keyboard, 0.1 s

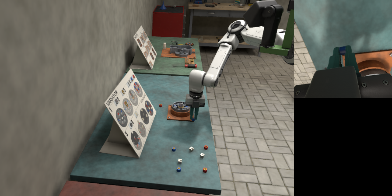R 255 743 1236, 0 100 0, -100 0 7, 13. Base. Camera 799, 0 46 89, 100 -1 0

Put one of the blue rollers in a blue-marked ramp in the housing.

> a8 r15 w16 e1 x13
